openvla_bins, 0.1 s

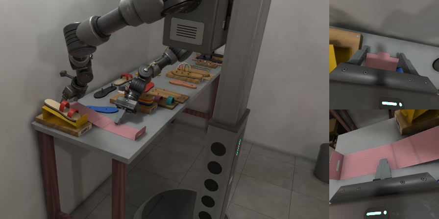R -220 56 1373, -43 81 -39, -88 -28 38, 0. L -467 -33 1436, -52 64 57, 46 -36 81, 88. Base. Camera 690, 8 -89 -44

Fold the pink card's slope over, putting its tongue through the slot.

128 128 128 128 128 128 1 128 128 128 128 128 128 201 128 128 128
